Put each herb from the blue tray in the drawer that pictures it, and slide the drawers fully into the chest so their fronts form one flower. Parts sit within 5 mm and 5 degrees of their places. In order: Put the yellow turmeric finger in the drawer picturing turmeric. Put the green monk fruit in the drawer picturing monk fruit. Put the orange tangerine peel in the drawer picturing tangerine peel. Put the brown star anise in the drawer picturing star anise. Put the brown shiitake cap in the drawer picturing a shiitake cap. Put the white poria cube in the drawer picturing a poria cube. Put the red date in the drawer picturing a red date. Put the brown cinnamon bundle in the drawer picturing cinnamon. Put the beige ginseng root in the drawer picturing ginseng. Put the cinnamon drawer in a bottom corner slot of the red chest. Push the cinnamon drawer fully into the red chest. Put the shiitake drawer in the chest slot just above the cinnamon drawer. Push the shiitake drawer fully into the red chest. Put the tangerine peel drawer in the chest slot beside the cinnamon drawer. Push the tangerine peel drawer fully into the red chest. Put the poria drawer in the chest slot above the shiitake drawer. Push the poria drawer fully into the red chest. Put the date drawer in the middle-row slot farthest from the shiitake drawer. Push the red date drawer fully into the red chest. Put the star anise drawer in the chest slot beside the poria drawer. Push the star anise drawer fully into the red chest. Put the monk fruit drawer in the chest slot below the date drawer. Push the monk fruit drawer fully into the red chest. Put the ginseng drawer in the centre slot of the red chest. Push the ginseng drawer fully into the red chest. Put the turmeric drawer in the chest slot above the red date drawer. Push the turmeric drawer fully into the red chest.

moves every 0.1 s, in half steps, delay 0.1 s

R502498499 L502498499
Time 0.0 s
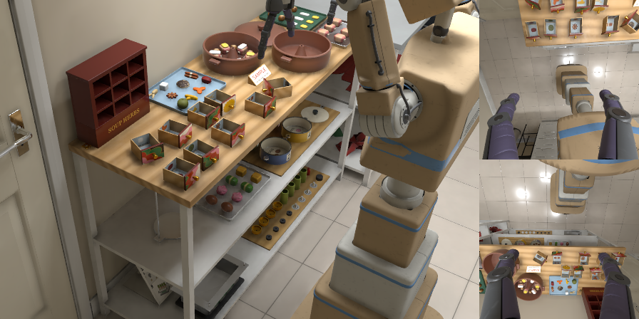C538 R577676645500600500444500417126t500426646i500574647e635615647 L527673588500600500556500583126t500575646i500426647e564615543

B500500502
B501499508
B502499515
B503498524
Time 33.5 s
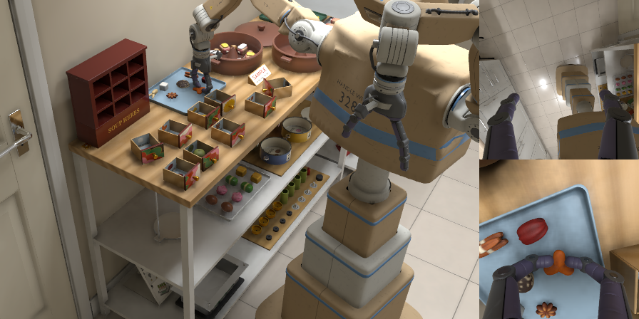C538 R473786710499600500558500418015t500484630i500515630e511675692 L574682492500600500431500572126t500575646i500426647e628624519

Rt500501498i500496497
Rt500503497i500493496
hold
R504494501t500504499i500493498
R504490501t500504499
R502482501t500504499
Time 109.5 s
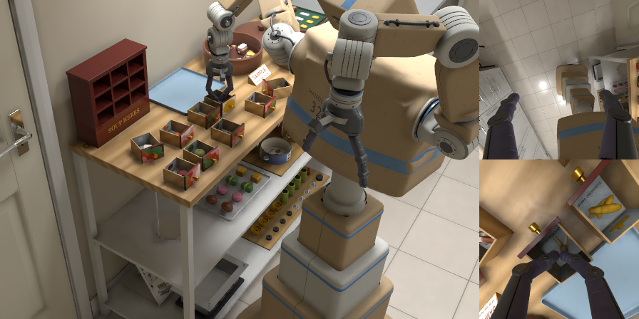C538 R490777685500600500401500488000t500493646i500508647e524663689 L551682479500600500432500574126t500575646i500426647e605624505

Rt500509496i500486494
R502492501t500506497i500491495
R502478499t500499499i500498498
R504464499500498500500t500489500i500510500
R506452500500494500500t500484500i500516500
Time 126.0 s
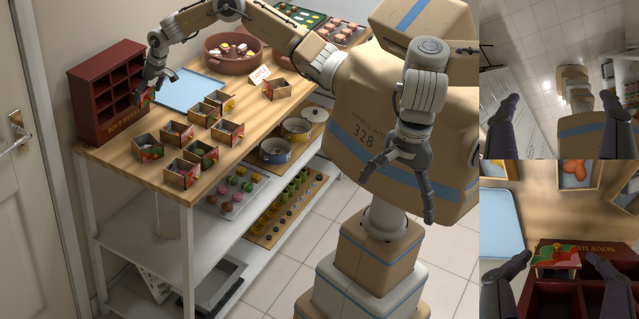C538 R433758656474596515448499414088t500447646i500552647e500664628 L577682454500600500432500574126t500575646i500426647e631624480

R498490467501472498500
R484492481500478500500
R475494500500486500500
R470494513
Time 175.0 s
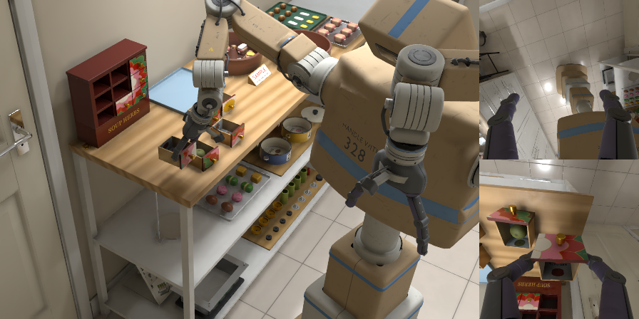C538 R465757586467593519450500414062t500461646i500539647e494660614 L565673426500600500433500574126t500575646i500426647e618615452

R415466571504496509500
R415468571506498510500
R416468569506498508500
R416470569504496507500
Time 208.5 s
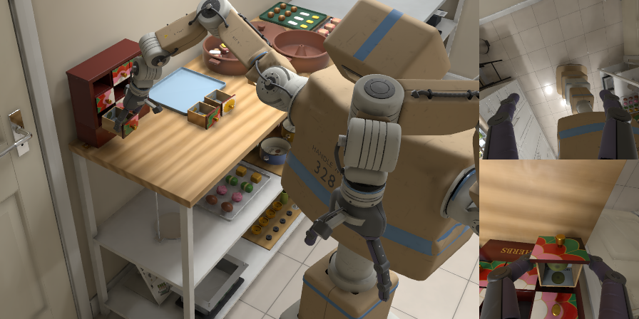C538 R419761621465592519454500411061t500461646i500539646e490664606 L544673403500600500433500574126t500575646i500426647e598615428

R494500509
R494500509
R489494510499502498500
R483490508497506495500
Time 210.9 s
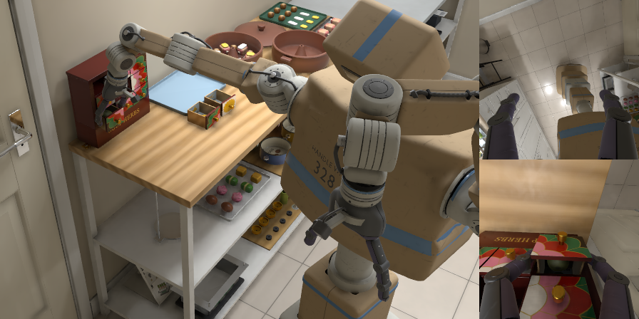C538 R406760628476596515446500416080t500452646i500549647e470683589 L544673403500600500433500574126t500575646i500426647e598615428

Rt500498500
hold
hold
R498486506505500505500
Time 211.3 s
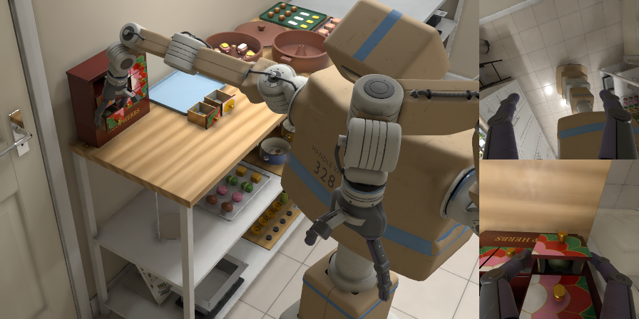C538 R406760628475596515446500416088t500447646i500552647e470683589 L544673403500600500433500574126t500575646i500426647e598615428

R504486499e512512518
R496472509507502512500e529502539
R506486491502498507500e537480547
R523496469500490500500e548424552
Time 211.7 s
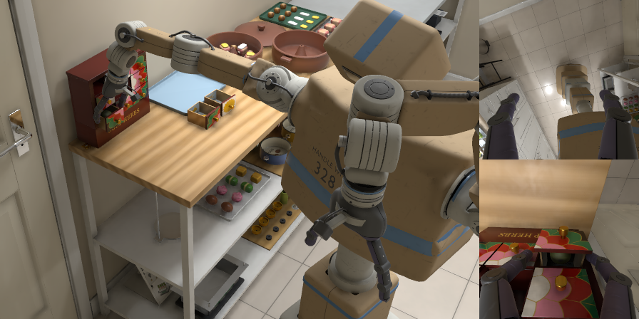C538 R406757629472594519444500417087t500448646i500552647e472685593 L544673403500600500433500574126t500575646i500426647e598615429

R549512453499484496500e559404551
R566516453498484499500e565408546
R555506454501478511500
R514490460507474520500
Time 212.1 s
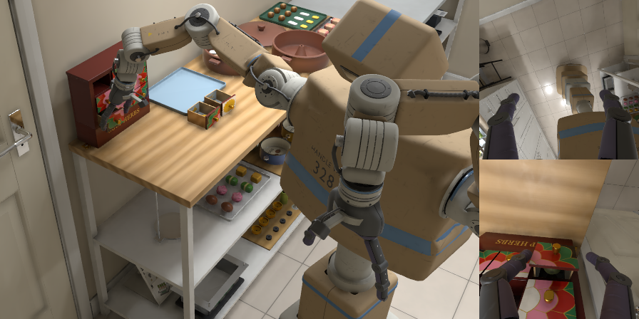C538 R412758621469594518452501412088t500448646i500552647e483669602 L544673403500600500433500574126t500575646i500426647e598615428

R490490475506478516500
R474494495503486511500
R463496513
R466496520501498502500
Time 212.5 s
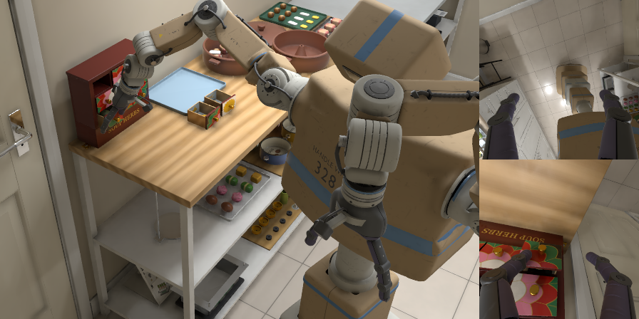C538 R409757618458589516464500407088t500448646i500552647e487665605 L544673403500600500433500574126t500575646i500426647e597615428

R475496518
R485494511
R495496505
hold
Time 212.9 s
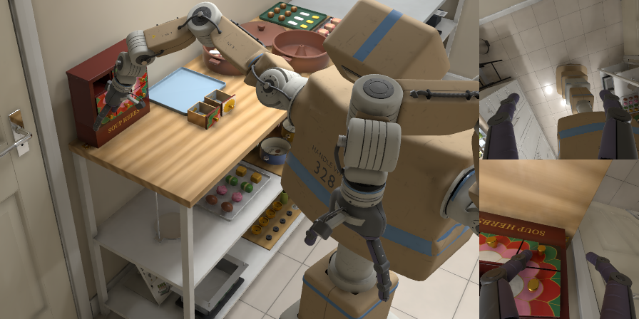C538 R404757621458589516464500407088t500448646i500552647e484669603 L544673403500600500433500574126t500575646i500426647e598615428

hold
R512496495t500505501i500497500
R528496487t500506500i500495500
R552496483
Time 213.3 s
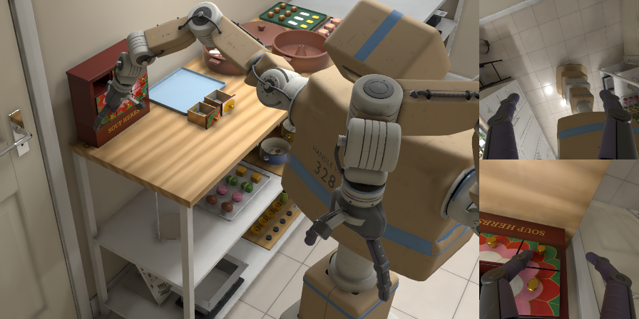C538 R405757620458589517464501407084t500450646i500551647e484669603 L544673403500600500433500574126t500575646i500426647e597615429

R571494490500502500500t500502500i500495500
R586496512498504499500i500495500
R589500540499506498500t500501500
R593502562497508497500t500499500i500496500
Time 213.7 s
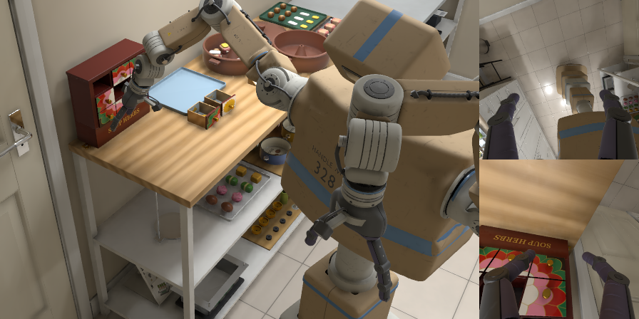C538 R419757620458589518462500407075t500453646i500545647e492661606 L544673403500600500433500574126t500575646i500426647e598615428

R591502569497508497500t500509500i500485499
R591500569499510498500t500502500i500495500
R595500572499510496500t500512499i500485498
R593500570499510496500t500498500i500507500
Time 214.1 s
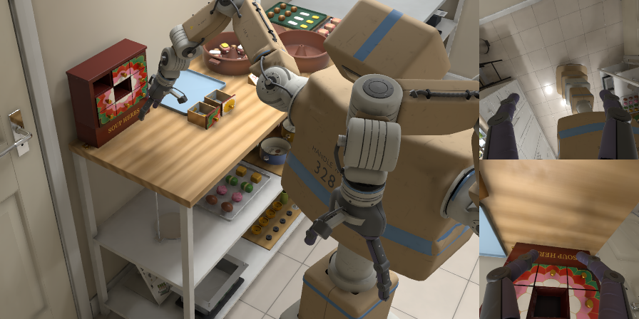C538 R438758634461590519456500410061t500458646i500536646e503655610 L544673403500600500433500574126t500575646i500426647e598615428

R593500572499508498500i500508500
R591500571499508498500
R593500572499510498500
R591500571499510498500
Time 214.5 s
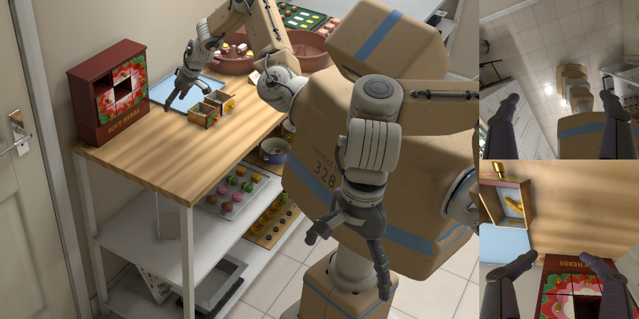C538 R457759649464591520451500413068t500457646i500542646e513653612 L544673403500600500433500574126t500575646i500426647e597615428

R593500572499510498500
R593500572499510498500
R595500572499510498500
R593500570499510498500
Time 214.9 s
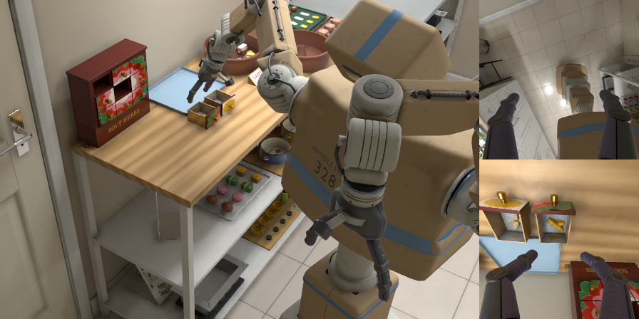C538 R475760664466592522445499417069t500457646i500543646e522655615 L544673403500600500433500574126t500575646i500426647e597615428

R591502569499510496500
R578512559501508496500
R557520544501506498500
R535528526
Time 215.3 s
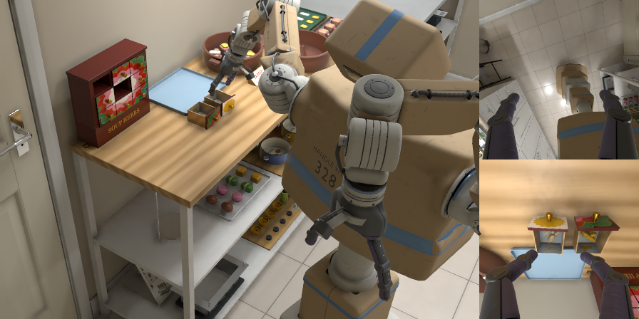C538 R492762677469592523440500420070t500457646i500543646e530660617 L545673403500600500433500574126t500575646i500426647e597615428

R519528513
R508516502
R502504499
hold
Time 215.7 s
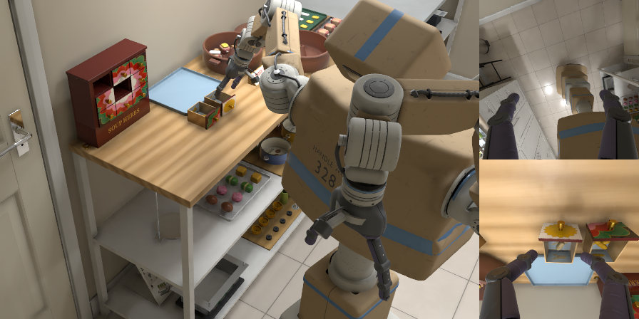C538 R496767680470593523439500421070t500457646i500543646e532667618 L544672403500600500433500574126t500575646i500426647e597615428

R501496498
hold
hold
R501506498
R501518498
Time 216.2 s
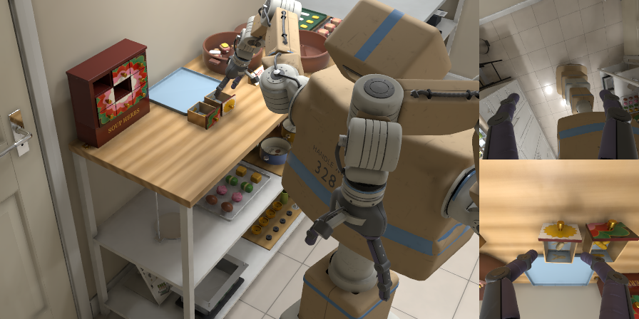C538 R495767679470593523439500421070t500457646i500543646e532667618 L544673403500600500433500574126t500575646i500426647e597615428

R499530498
R501536498e507540506
R502530499e509536504
R502522499e503528503
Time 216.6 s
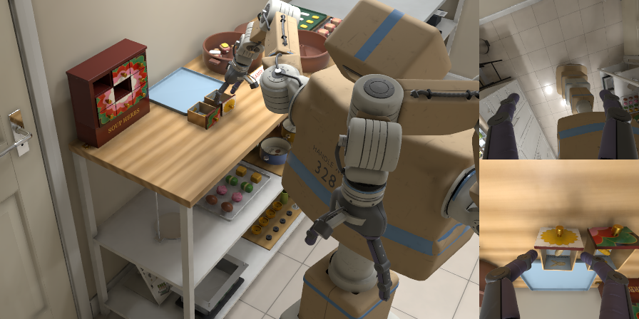C538 R495773679470593523439500421070t500457646i500543646e532672619 L544673403500600500433500574126t500575646i500426647e597615428

Re497518503
hold
R502496499
hold
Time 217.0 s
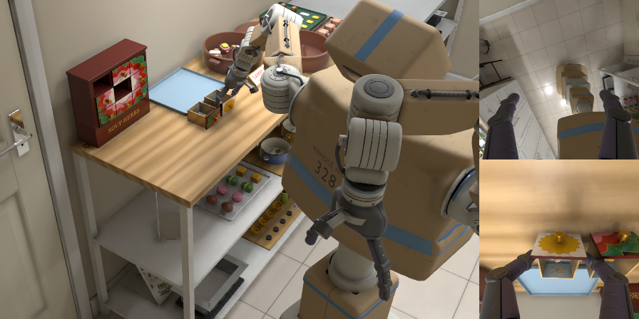C538 R495776679470593523439500421070t500457646i500543646e533676620 L544672403500600500433500574126t500575646i500426647e597615429

hold
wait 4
Rt500510500i500495500
hold
R503498497498500499500t500505499i500495500
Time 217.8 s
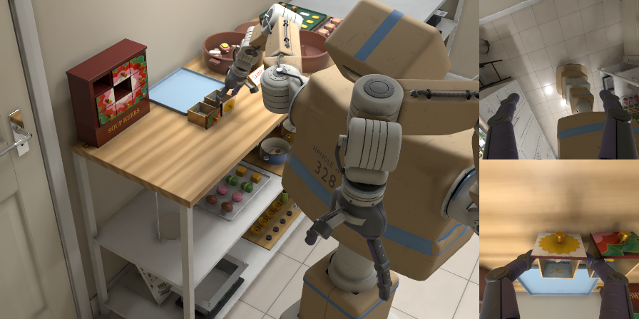C538 R495776679470593523439500421067t500458646i500542646e533675620 L544673403500600500433500574126t500575646i500426647e597615429

Rt500503499i500489499
Rt500510498i500479497
Rt500517497i500472495
R502494501i500474495
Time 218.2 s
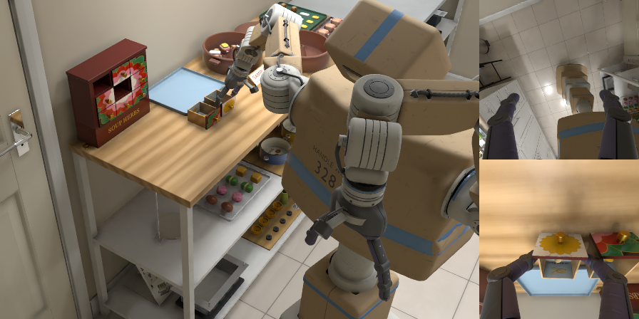C538 R495776679470593522439500421063t500460646i500540646e533676620 L544673403500600500433500574126t500575646i500426647e597615429

R502490501t500519496i500473494
R501480498
R501468498
R501450498
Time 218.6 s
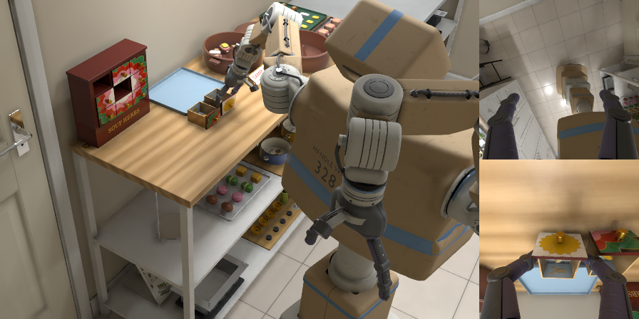C538 R495774679470593522439500421062t500461646i500539646e533674619 L544672403500600500433500574126t500575646i500426647e597615429

R502430499
R496422491
R483430479501498502500
R462444463501496502500
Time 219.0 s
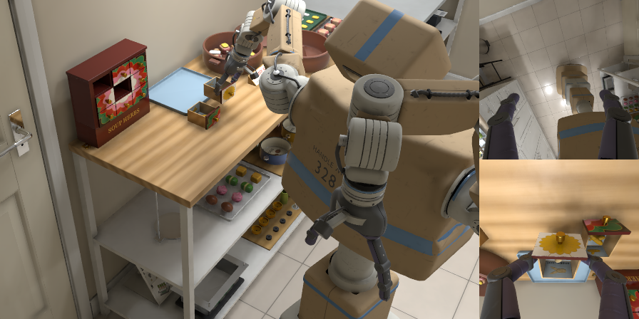C538 R494761678470593523439500421062t500461646i500539646e534664618 L545673403500600500433500574126t500575646i500426647e597615429

R444462446501494504500
R429472432503494505500
R423478424503492505500
R419478423503492505500
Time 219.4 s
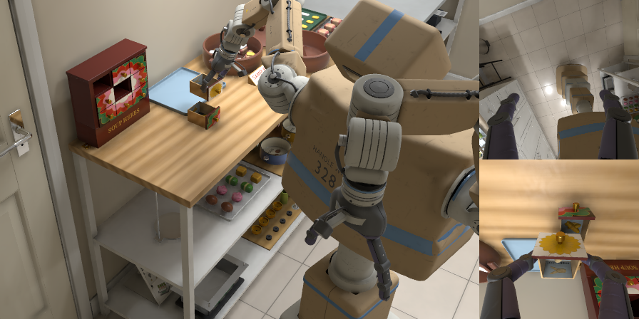C538 R482754667467592524442500418062t500461646i500539646e532654614 L544673403500600500433500574126t500575646i500426647e597615429

R419478423503492505500
R417478421502492507500
R419478421502492507500
R421478424503492505500
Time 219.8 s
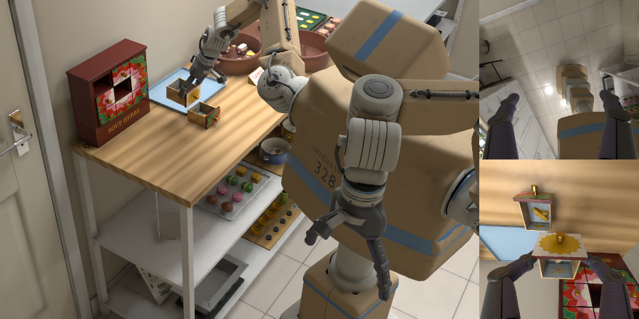C538 R464750651463590524447500415062t500461646i500539646e526648612 L544673403500600500433500574126t500575646i500426647e597615429

R419476423503492505500
R422478428501492504500
R423480439500492506500
R427484462501494504500
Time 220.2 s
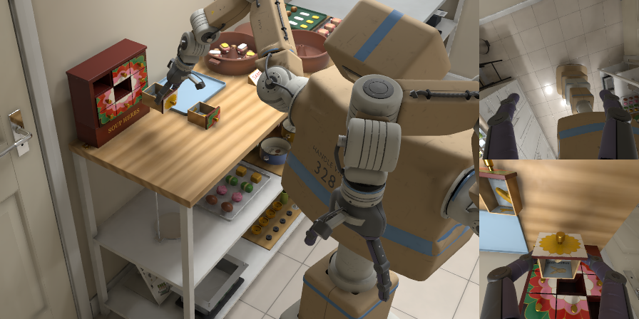C538 R447746636460588523451501413062t500461646i500539646e517645609 L544673403500600500433500574126t500575646i500426647e597615429

R434488491
R444492510499498502500
R460494519
R478496515
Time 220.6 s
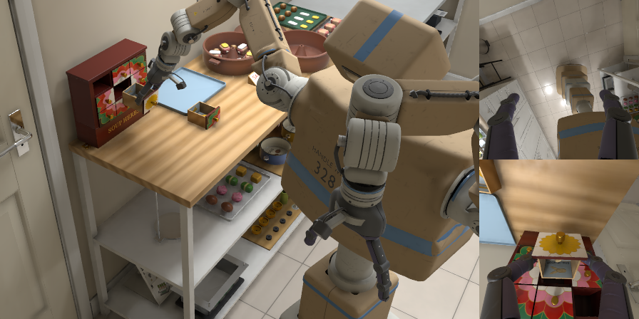C538 R434745635458588522453500412062t500461646i500539646e508648608 L544673403500600500433500574126t500575646i500426647e597615429

R494496509
R501496502501500502500
hold
hold
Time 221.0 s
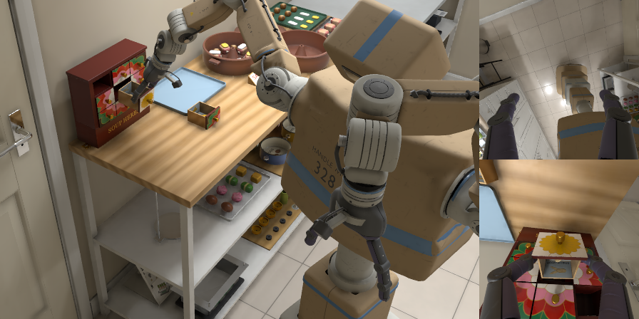C538 R432745636457587523453500412062t500461646i500539646e506649608 L544673403500600500433500574126t500575646i500426647e598615428

hold
hold
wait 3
R500496506499498502500
R495498511499496502500
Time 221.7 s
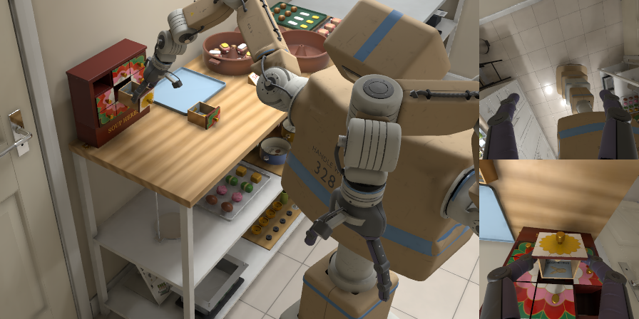C538 R432745636457587523453500412062t500461646i500539646e506649608 L544673403500600500433500574126t500575646i500426647e597615429

R493498511
R494498509
R494498509
R494500509
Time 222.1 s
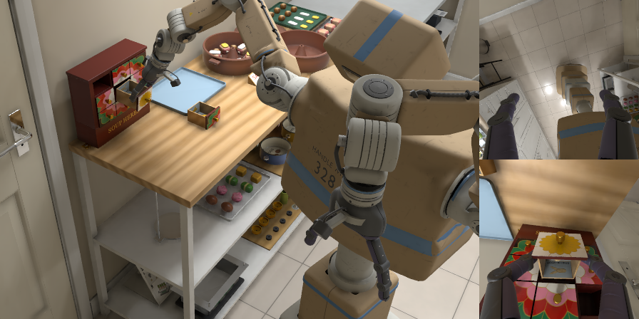C538 R430745638456587522455499411062t500461646i500539646e505651608 L544673403500600500433500574126t500575646i500426647e597615429

R490496508499504498500
R483490508496506493500
R475486508493510488500
R470486511491512485500
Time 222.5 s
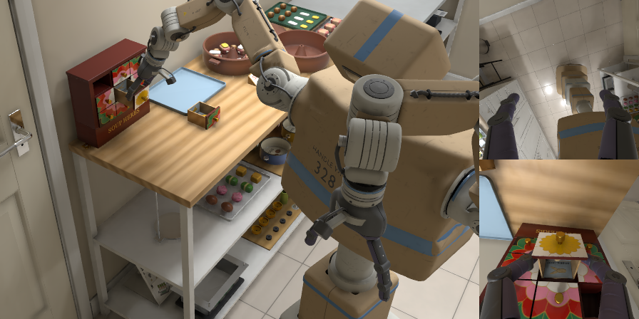C538 R426745640460589521453499412062t500461646i500540646e501652608 L544673403500600500433500574126t500575646i500426647e597615428

R470488513495510488500
R471492515497506495500
R475494516
R480494513
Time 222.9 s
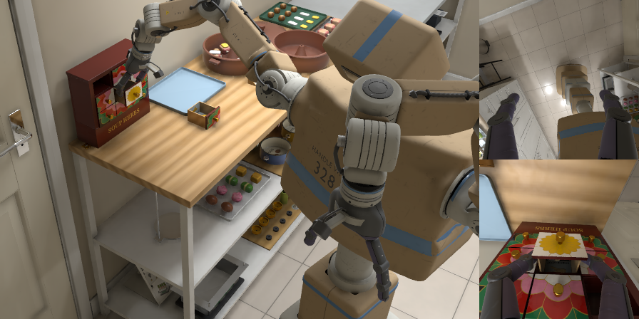C538 R420743643467592520447499415062t500461646i500539646e491656604 L544673403500600500433500574126t500575646i500426647e598615428

R490496508500500500500
hold
hold
hold
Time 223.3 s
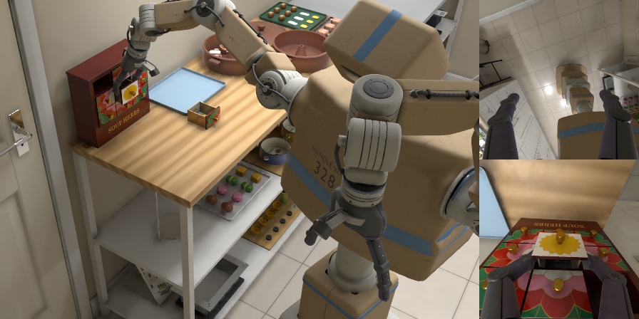C538 R417743644467593519447499415062t500461646i500539646e488659603 L544673403500600500433500574126t500575646i500426647e598615428

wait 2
Rt500509499i500486498
Rt500499500i500499500
Rt500498500i500502500
Rt500496500i500504500
Rt500490500i500510500
R504496499t500488500i500512500
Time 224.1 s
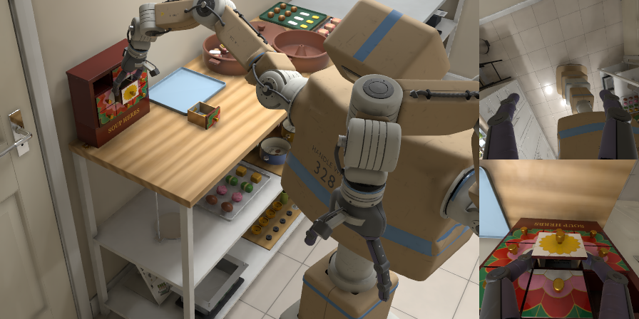C538 R417743644467592519447499415069t500457646i500543646e488659603 L544673403500600500433500574126t500575646i500426647e598615428

Rt500492500i500508500
hold
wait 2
R509496496
R518498488
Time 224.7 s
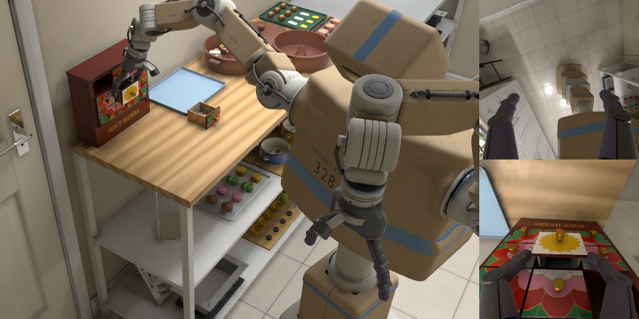C538 R417743644467592519447499415088t500448646i500552647e488659603 L544673403500600500433500574126t500575646i500426647e598615428

R528498478500496500500
R535500468500492500500
R530498462500484500500
R515494458500476500500
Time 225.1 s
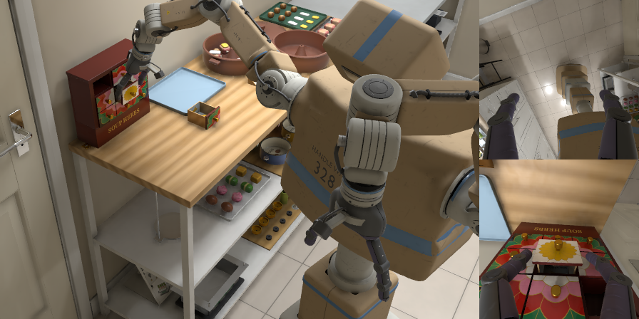C538 R422744641467592519449499414088t500448646i500552647e493655605 L544673403500600500433500574126t500575646i500426647e598615428

R496492466500476500500
R482492481500482500500
R473496499500488500500
R470496513
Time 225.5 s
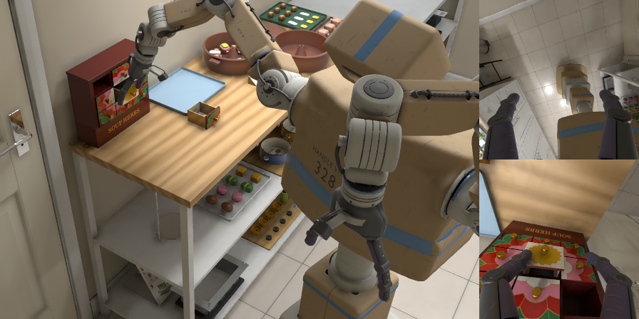C538 R421743634464592514463500407088t500447646i500552647e495653605 L544673403500600500433500574126t500575646i500426647e597615429

R473496518
R479496515
R489496510
R497496503
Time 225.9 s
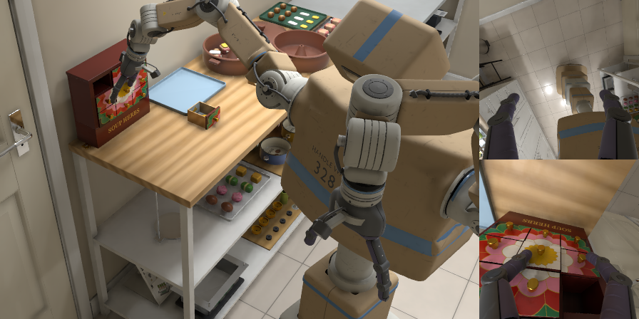C538 R415743637464592513465500406088t500448646i500552647e489657603 L544673403500600500433500574126t500575646i500426647e598615428

hold
R499496502500500500500
hold
Rt500499500
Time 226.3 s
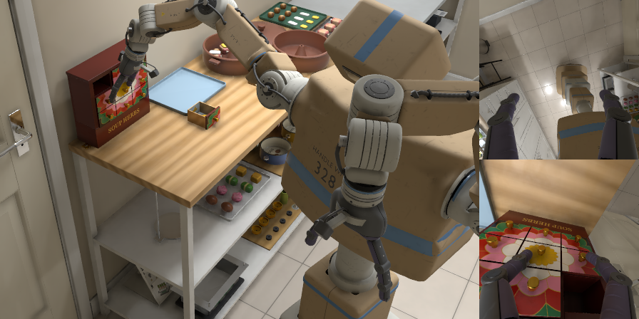C538 R415743637465593513464500407087t500448646i500552647e488658603 L544673403500600500433500574126t500575646i500426647e598615429

hold
R507496496t500505500i500495500
R520496489
R539498483i500495500
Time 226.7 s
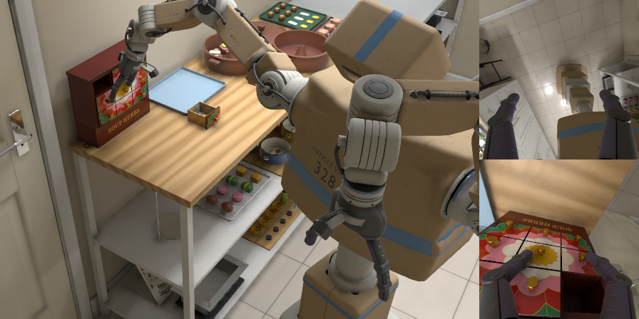C538 R415743637465593513464500407083t500450646i500550646e488658603 L544673403500600500433500574126t500575646i500426647e597615429

R563500479500500500500t500502500i500494500
R583506491499504498500i500498500
R594514512499506496500t500503500i500491500
R595522531497508495500t500500501i500501500
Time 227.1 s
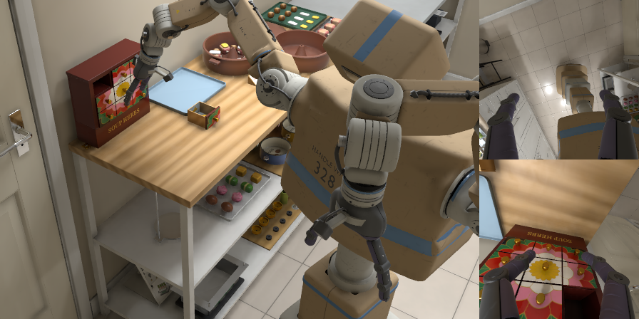C538 R428744634465593514463500407075t500453646i500545646e498652606 L544673403500600500433500574126t500575646i500426647e598615428

R599526542497510495500t500499500
R599526547498510493500
R603526550498510493500
R603524548496512493500
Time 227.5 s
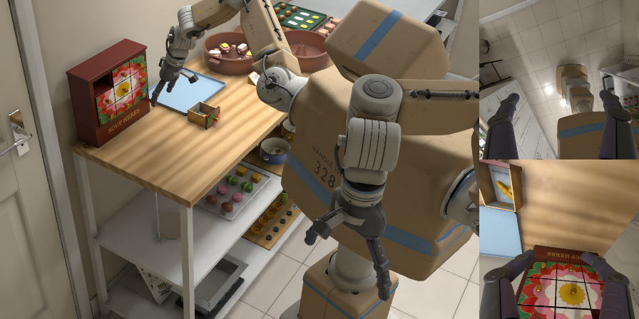C538 R448750643470594515457500410076t500453646i500545646e509650610 L544673403500600500433500574126t500575646i500426647e597615429

R603526548496512493500
R599526549498510493500
R597526548497510495500
R590530542497510495500
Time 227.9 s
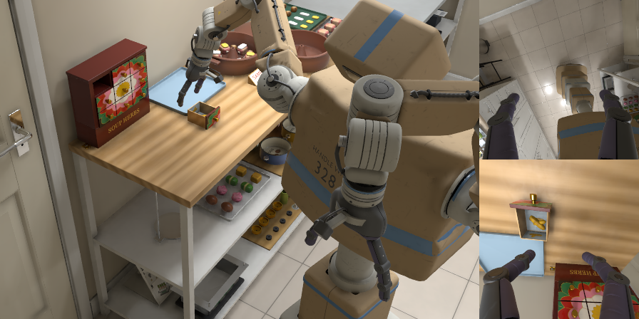C538 R468756653475596514450500413076t500453646i500546646e518652613 L544673403500600500433500574126t500575646i500426647e597615428

R575536536497508495500
R552538522499506496500
R528536511
R511522505
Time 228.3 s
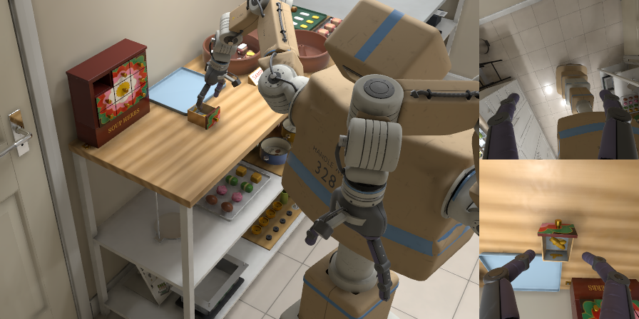C538 R482764659478597514446500416076t500453646i500546646e524657615 L544673403500600500433500574126t500575646i500426647e597615429

R504510501
hold
R502496499
hold
R502502499
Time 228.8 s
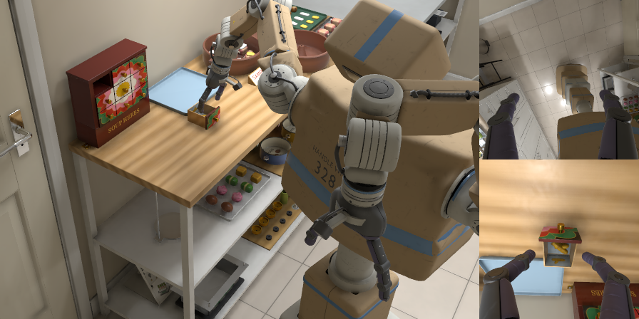C538 R482767660478597514445500416076t500453646i500546646e524660616 L544673403500600500433500574126t500575646i500426647e597615429

R501514498500502500500
R501530498
R501542498
R501542498
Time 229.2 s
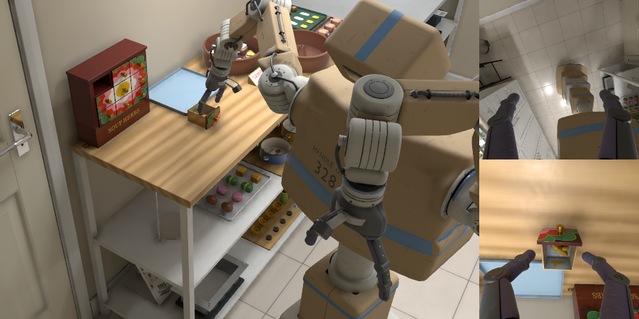C538 R482770660478597514445500417076t500453646i500546646e523662617 L544673403500600500433500574126t500575646i500426647e597615429

R501534498
R502522499
hold
hold
